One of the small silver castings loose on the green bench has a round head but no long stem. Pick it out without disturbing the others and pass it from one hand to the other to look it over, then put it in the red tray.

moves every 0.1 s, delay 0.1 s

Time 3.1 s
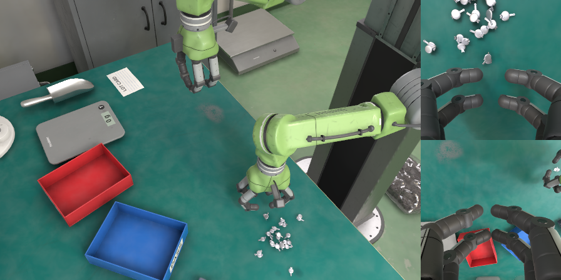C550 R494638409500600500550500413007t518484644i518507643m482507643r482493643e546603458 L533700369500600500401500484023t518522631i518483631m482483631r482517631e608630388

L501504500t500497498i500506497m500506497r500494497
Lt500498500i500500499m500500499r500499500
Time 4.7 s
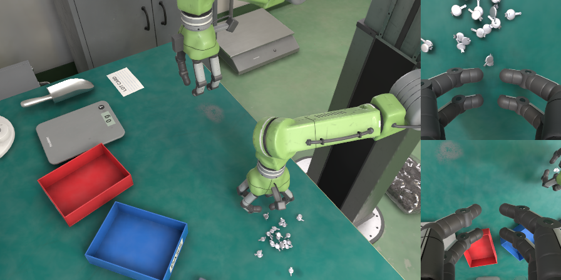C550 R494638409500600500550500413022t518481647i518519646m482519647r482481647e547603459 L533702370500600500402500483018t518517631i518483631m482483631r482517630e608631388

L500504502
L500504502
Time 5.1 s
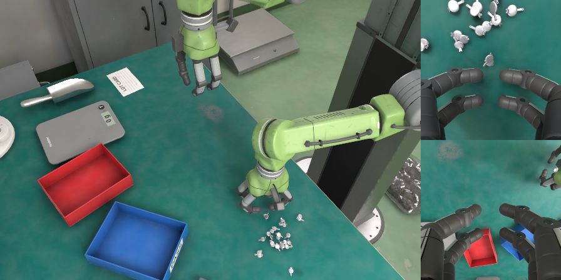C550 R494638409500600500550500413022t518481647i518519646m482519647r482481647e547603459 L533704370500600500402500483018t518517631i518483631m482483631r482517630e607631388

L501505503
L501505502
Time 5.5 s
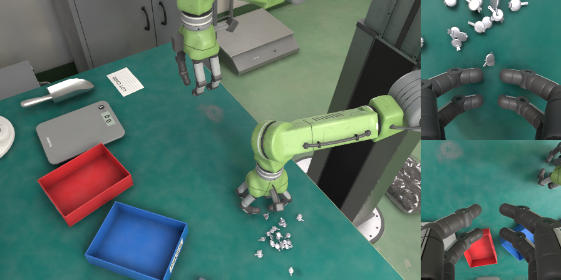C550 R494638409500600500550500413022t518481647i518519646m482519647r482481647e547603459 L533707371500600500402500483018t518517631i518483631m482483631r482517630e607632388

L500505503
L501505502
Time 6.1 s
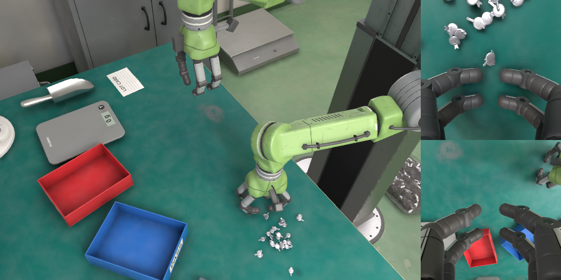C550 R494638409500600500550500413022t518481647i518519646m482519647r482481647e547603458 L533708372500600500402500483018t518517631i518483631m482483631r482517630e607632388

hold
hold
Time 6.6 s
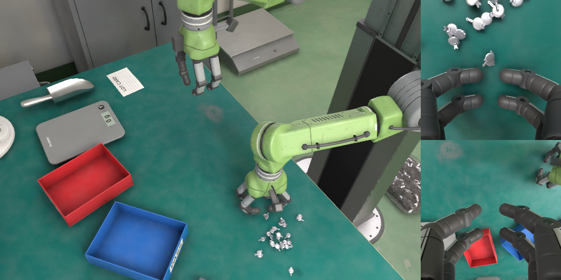C550 R494638409500600500550500413022t518481647i518519646m482519647r482481647e547603459 L533708372500600500402500483018t518517631i518483631m482483631r482517630e607632388

L499499495
hold
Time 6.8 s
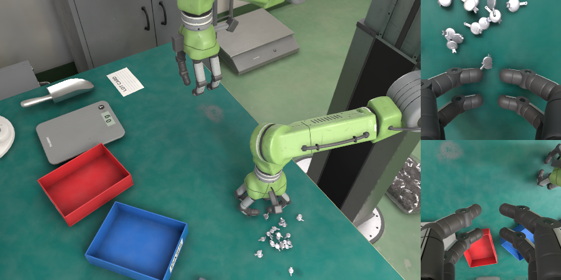C550 R494638409500600500550500413022t518481647i518519646m482519647r482481647e547603459 L532708371500600500402500483018t518517631i518483631m482483631r482517630e606632388

hold
L503500499
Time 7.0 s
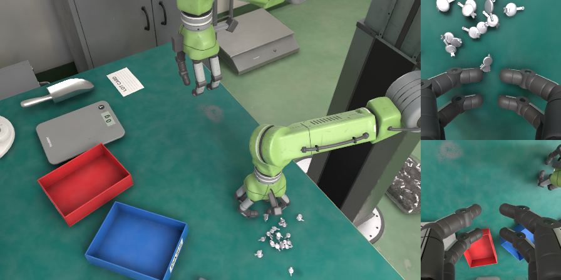C550 R494638409500600500550500413022t518481647i518519646m482519647r482481647e547603459 L532708370500600500402500483018t518517631i518483631m482483631r482517630e606632387

L505500498
L506501498
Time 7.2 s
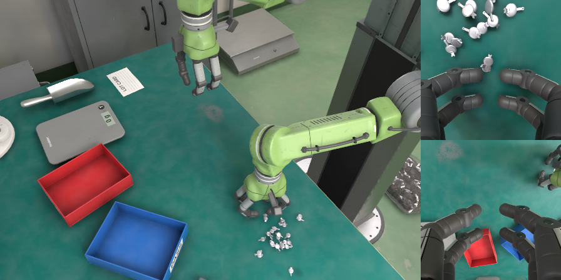C550 R494638409500600500550500413022t518481647i518519646m482519647r482481647e547603459 L532708370500600500402500483018t518517631i518483631m482483631r482517630e606632387

L505501499
hold
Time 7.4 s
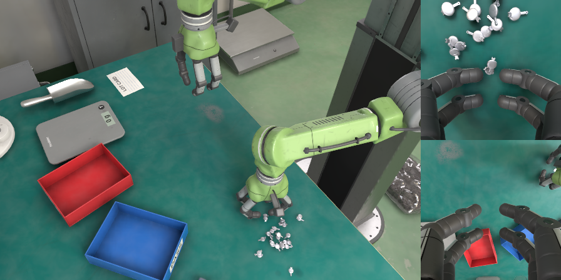C550 R494638409500600500550500413022t518481647i518519646m482519647r482481647e547603459 L533708369500600500402500483018t518517631i518483631m482483631r482517630e607632388

L502500500
hold
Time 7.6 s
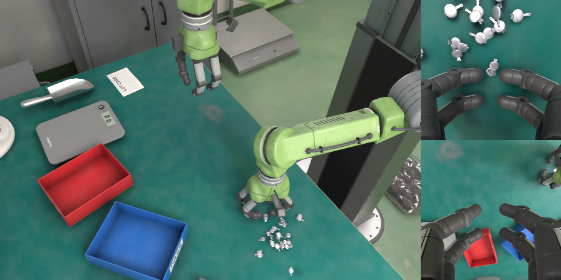C550 R494638409500600500550500413022t518481647i518519646m482519647r482481647e547603459 L534708369500600500402500483018t518517631i518483631m482483631r482517630e608632388

hold
Lt500497500i500503500m500503500r500498501
L501501500t500495500i500505500m500505500r500496501
Lt500495500i500505500m500505500r500495500
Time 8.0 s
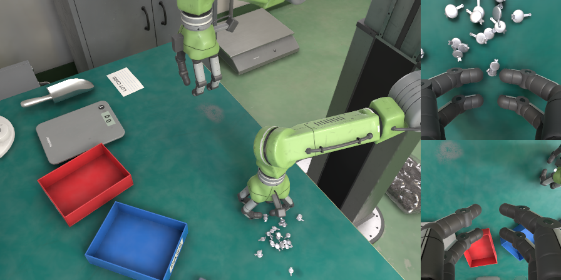C550 R494638409500600500550500413022t518481647i518519646m482519647r482481647e547603459 L534708369500600500402500483017t518516631i518484631m482484631r482516630e608632388

Lt500496500i500505500m500505500r500495500
L501501501t500497500i500505500m500505500r500495500
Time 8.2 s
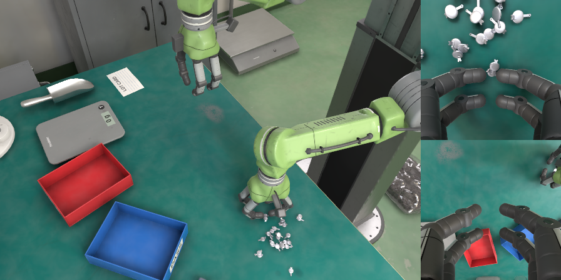C550 R494638409500600500550500413022t518481647i518519646m482519647r482481647e547603459 L534708369500600500402500483008t518512631i518488631m482488631r482513630e608632388

Lt500497500i500505500m500505500r500495500
Lt500502500i500499500m500505500r500495500
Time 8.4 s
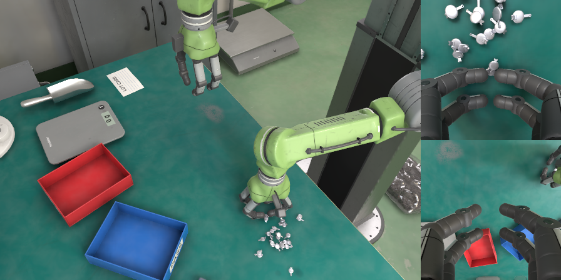C550 R494638409500600500550500413022t518481647i518519646m482519647r482481647e547603458 L534708369500600500402500483006t518511631i518489631m482490631r482511631e608632388

Li500500499m500505500r500495500
Lt500498498i500504498m500502498r500498498
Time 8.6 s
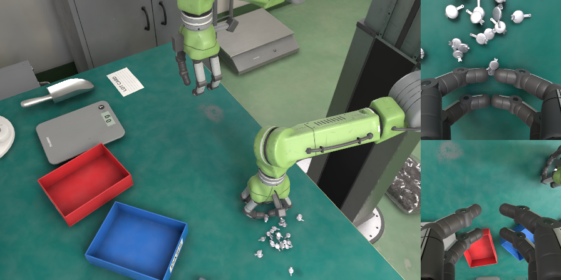C550 R494638409500600500550500413022t518481647i518519646m482519647r482481647e547603458 L534708369500600500402500483006t518511631i518489631m482493631r482508631e608632388

Lt500495498i500507497m500504497r500496497
hold
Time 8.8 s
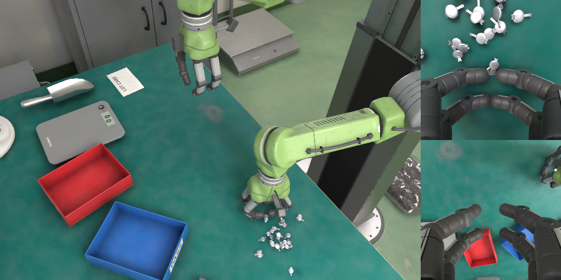C550 R494638409500600500550500413022t518481647i518519646m482519647r482481647e547603458 L534708369500600500402500483006t518512630i518490630m482494631r482507631e608632388

hold
L501499501
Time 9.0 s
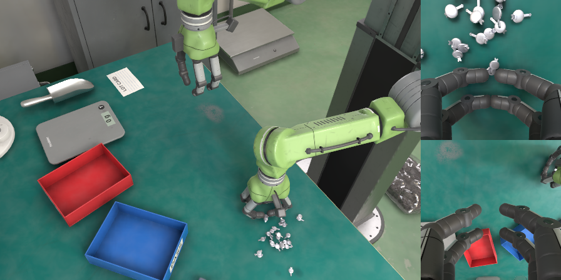C550 R494638409500600500550500413022t518481647i518519646m482519647r482481647e547603458 L534708369500600500402500483006t518511630i518490630m482494630r482507630e608632388

hold
L501498502t500496498
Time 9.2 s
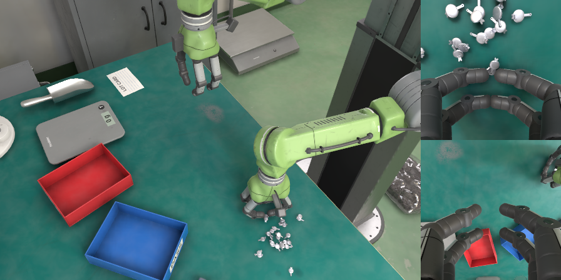C550 R494638409500600500550500413022t518481647i518519646m482519647r482481647e547603458 L534708369500600500402500483006t518511631i518490631m482494630r482507630e608632388

L501496504
L500495505
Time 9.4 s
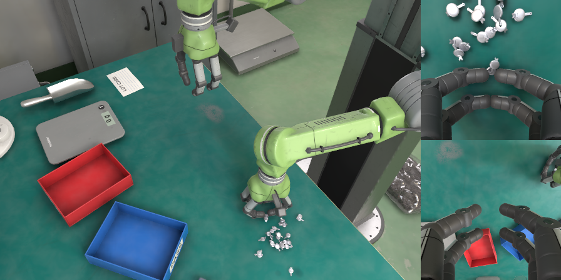C550 R494638409500600500550500413022t518481647i518519646m482519647r482481647e547603458 L534708369500600500402500483006t518511631i518490631m482494630r482507630e608632388

L500495505
L501493505
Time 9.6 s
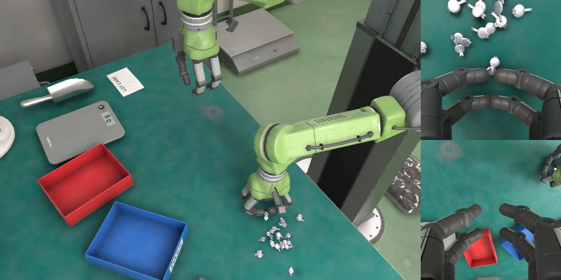C550 R494638409500600500550500413022t518481647i518519646m482519647r482481647e547603459 L534707370500600500401500483006t518511631i518490631m482494630r482507630e608632388

L501490505
L500488503
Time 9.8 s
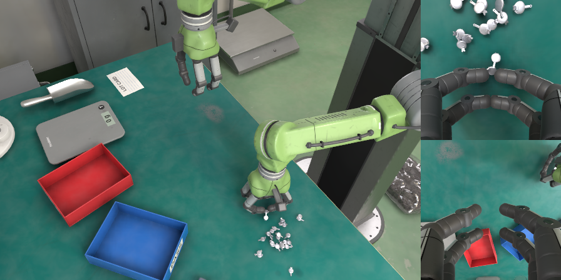C550 R494638409500600500550500413022t518481647i518519646m482519647r482481647e547603459 L534705371500600500402500483006t518511631i518490631m482494630r482507630e609631388

L500487502
hold
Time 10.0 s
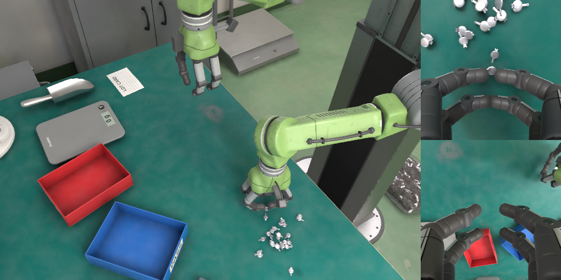C550 R494638409500600500550500413022t518481647i518519646m482519647r482481647e547603459 L534703372500600500402500483006t518511631i518490631m482494630r482507630e609631388

L501496501
hold
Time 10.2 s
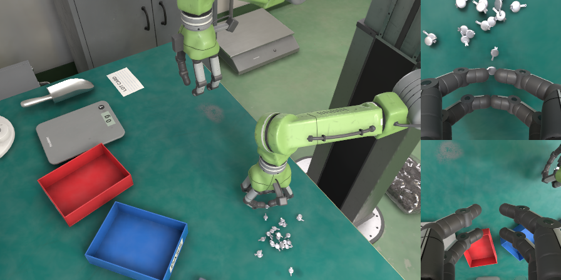C550 R494638409500600500550500413022t518481647i518519646m482519647r482481647e547603459 L534701372500600500402500483006t518511631i518490631m482494630r482507630e609631388

hold
R497500499500500499500 L500488501498500505500
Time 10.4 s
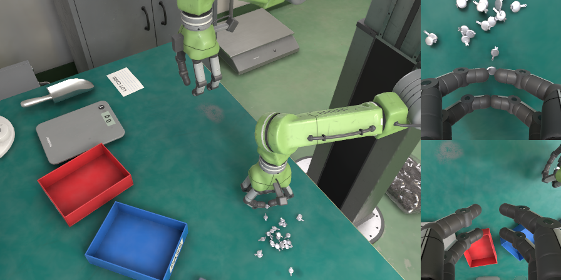C550 R494638409500600500550500413022t518481647i518519646m482519647r482481647e547603459 L534701372500600500402500483006t518511631i518490631m482494630r482507630e609631388

R492500496500499497500 L499475502495500512500
R487500493499499496500 L495465505492501518500
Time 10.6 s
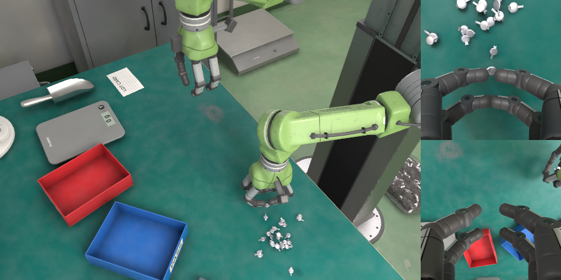C550 R493638408501600500550499414022t518481647i518519646m482519647r482481647e546602458 L534698372495600498402495483006t518511631i518490631m482494630r482507630e611631389

R483500491499499495500 L491462508490502522500
R479501489499498494500e476488485 L485463511490502525500
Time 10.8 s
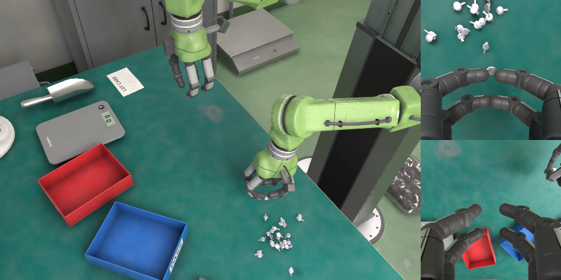C550 R490638407504600499551497414022t518481647i518519646m482519647r482481647e543601456 L532691373482598492403481484006t518511631i518490631m482494630r482507630e618630390

R476502487499498494500e474484484 L480466513490502526500
R475502486499498495500e473486484 L475470514489502526500e517500497
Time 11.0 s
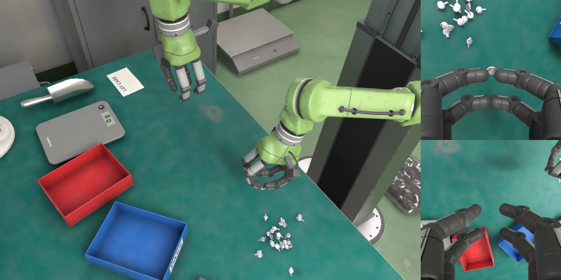C550 R486638404509600499552494415022t518481647i518519646m482519647r482481647e538599453 L528683375465593485408463488006t518511631i518490631m482494630r482507630e625629390

R475503487499499495500e472487484 L472473516489502525500e516500490
R476503486498499495500e472487484 L469477518489502526500e508498494
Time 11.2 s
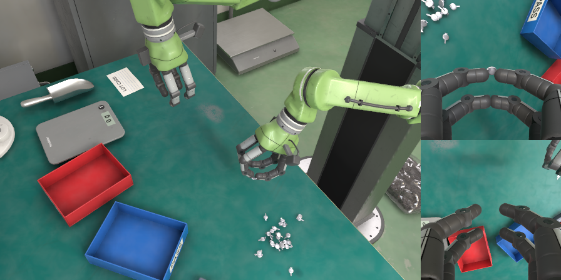C550 R480639401513599499553492415022t518481647i518519646m482519647r482481647e532596449 L522677378450584479415447492006t518511631i518490631m482494630r482507630e630630389

R477505486498499494500 L468480519490502526500
R478507486498498495500e472488484 L467483520490502526500e500503494
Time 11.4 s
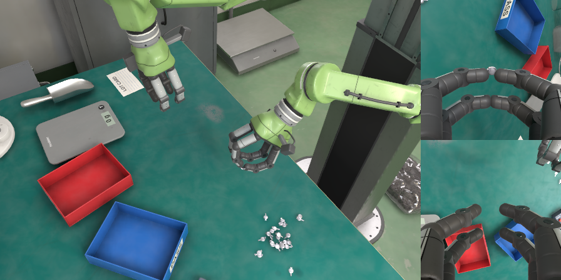C550 R475640398518598498553489416022t518481647i518519646m482519647r482481647e526592446 L515672381435572474426433498006t518511631i518490631m482494630r482507630e632629387

R480510486499498495500 L466486520489502526500
R485515488499499495500 L464488520489502526500
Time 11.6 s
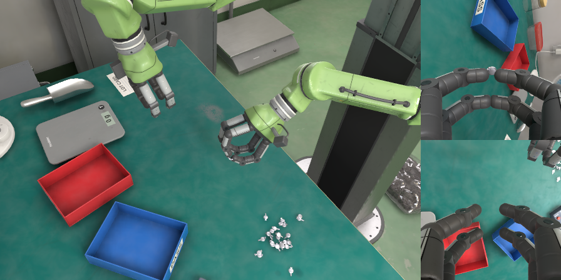C550 R471642395522597498554486417022t518481647i518519646m482519647r482481647e520590443 L508669385424557470439421504006t518511631i518490631m482494630r482507630e631630385

R492520490499499495500 L463490520489502526500
R502524494498499495500 L463492520490502526500
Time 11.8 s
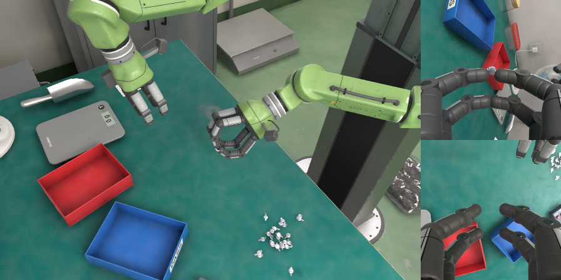C550 R468645393527596498554484417022t518481647i518519646m482519647r482481647e515588439 L500666388414540467455412512006t518511631i518490631m482494630r482507630e628632384

R511523498498498495500 L464493520490502525500
R516520501498498494500 L467494519489502525500
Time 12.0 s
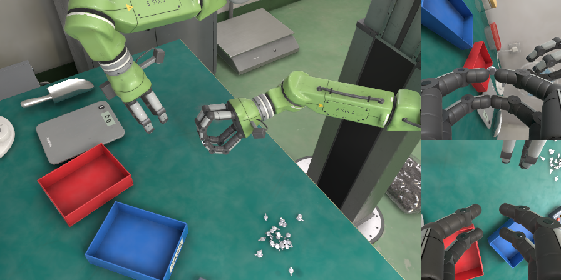C550 R469650391531595498554481418022t518481647i518519646m482519647r482481647e513590438 L492664392409522466471406519006t518511631i518490631m482494630r482507630e622635386

R517517503499498494500 L471495517489502525500
R515514503499499495500 L478497513491502522500
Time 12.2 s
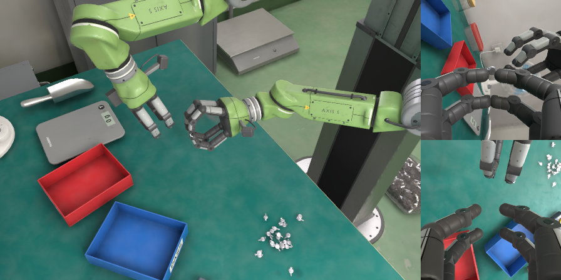C550 R472654392535594497554478419022t518481647i518519646m482519647r482481647e513592438 L485663396406503466488404527006t518511631i518490631m482494630r482507630e614637389

R512511502500500497500 L484497509494502516500
R510508502500500498500 L492497505497502509500
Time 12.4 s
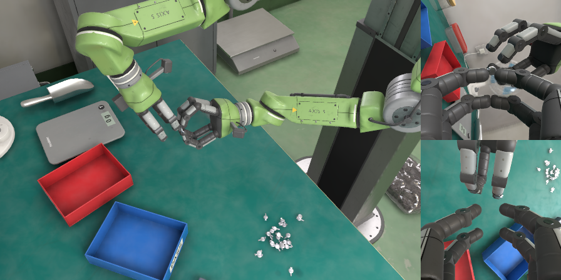C550 R475657392538593497554475419022t518481647i518519646m482519647r482481647e514594439 L481662399406487467502405532006t518511631i518490631m482494630r482507630e606637392

R509507502
R507504501
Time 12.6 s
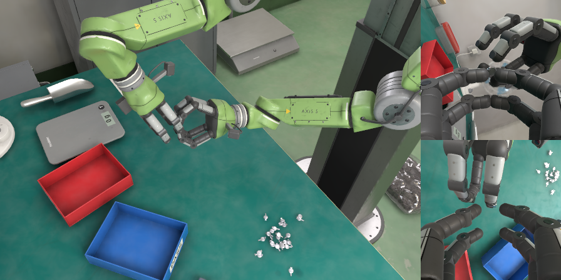C550 R477659393539592497554475419022t518481647i518519646m482519647r482481647e515596439 L479662400407482469507406534006t518511631i518490631m482494630r482507630e601637394

R505502500
hold
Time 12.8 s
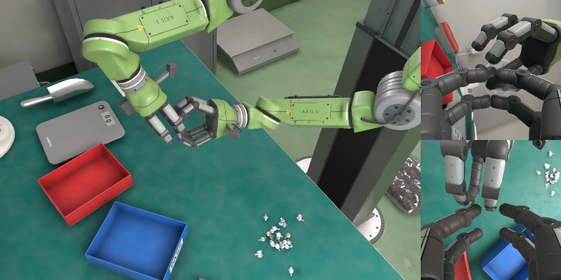C550 R478660393539592497554475419022t518481647i518519646m482519647r482481647e516597440 L479661400407482469507406534006t518511631i518490631m482494630r482507630e601637394

hold
R501499501
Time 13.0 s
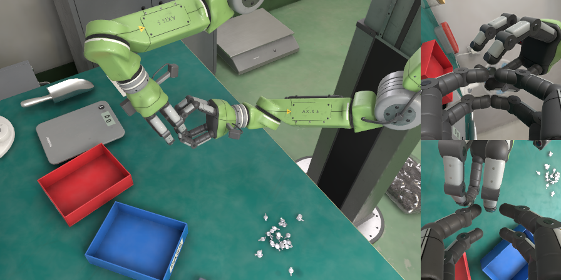C550 R478660393539592497554475419022t518481647i518519646m482519647r482481647e516597440 L479661400407482469507406534006t518511631i518490631m482494630r482507630e602637394

hold
hold
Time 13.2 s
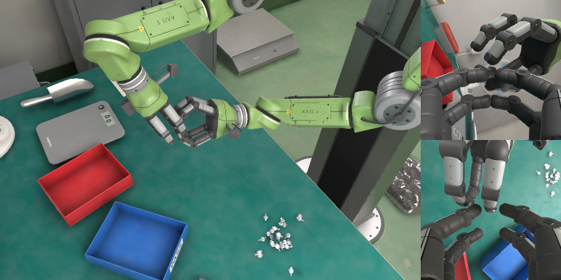C550 R478660393539592497554475419022t518481647i518519646m482519647r482481647e516597440 L479661399407482469507406534006t518511631i518490631m482494630r482507630e602637394

hold
hold
R500500501499506498500t500505500i500495500m500495500r500505500
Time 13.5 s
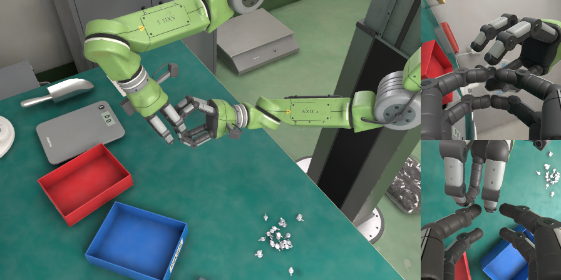C550 R478660393539592497554475419022t518481647i518519646m482519647r482481647e516597440 L479661399407482469507406534006t518511631i518490631m482494630r482507630e602637394

R499501502499512496500
R499500502499510497500t500505500i500495500m500495500r500505500
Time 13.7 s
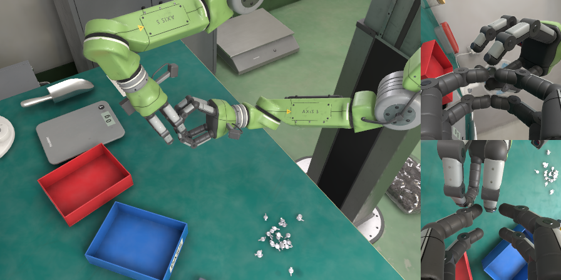C550 R478660393540591494549474417017t518484647i518517647m482517647r482483647e516597440 L479661399407482469507406534006t518511631i518490631m482494630r482507630e602637394

Rt500505500i500495500m500495500r500505500
Rt500505500i500495500m500495500r500505500
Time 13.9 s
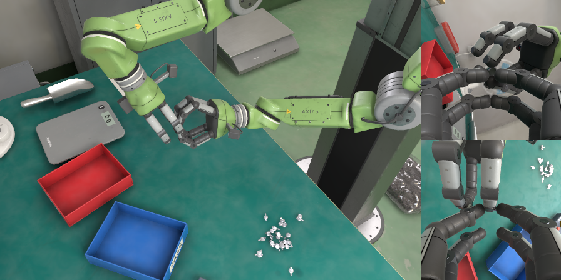C550 R477660393542591492543472414012t518486647i518514647m482514647r482486647e515599442 L479661400407482469507406534006t518511631i518490631m482494630r482507630e602637394

Rt500505500i500499500m500495500r500505500
Rt500500499m500495500r500505500
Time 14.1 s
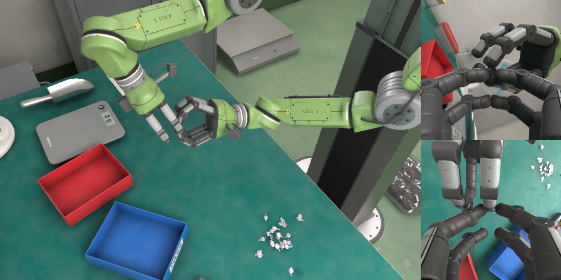C550 R477660393541591491543472414009t518489647i518513647m482511647r482489647e516599442 L479661400407482469507406534006t518511631i518490631m482494630r482507630e602637394

Rt500500499i500500499m500495500r500505500
Rt500502499i500498499
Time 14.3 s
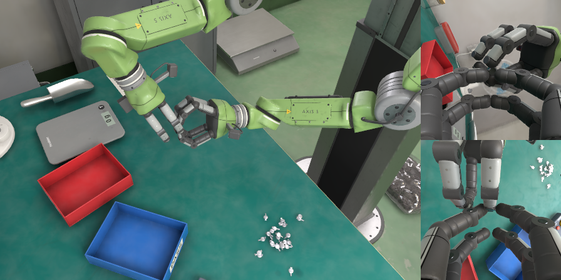C550 R478660393541591492543472414010t518489647i518514647m482509647r482491647e516599442 L479661399407482469507406534006t518511631i518490631m482494630r482507630e602637394

Rt500506499i500493498m500496498r500504498
Rt500508498i500489497m500493496r500507496
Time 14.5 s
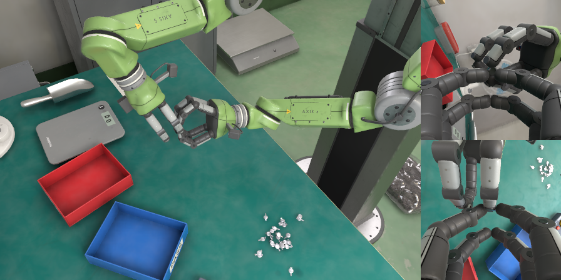C550 R478660393542591492543472414009t518489647i518514647m482507647r482493647e516599442 L479661399407482469507406534006t518511631i518490631m482494630r482507630e602637394

Ri500490496
Rt500507497i500490496m500493497r500507497 Lt500497498i500505497m500502499r500498499
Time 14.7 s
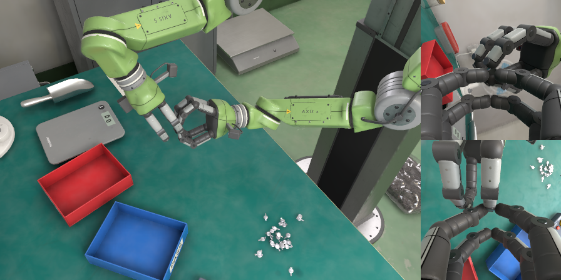C550 R477660393541591492543472414007t518490647i518513647m482506646r482494646e516599442 L479661399407482469507406534006t518511631i518490631m482494630r482507630e602637394

Li500504498m500501499r500499499
Lt500498499i500503499
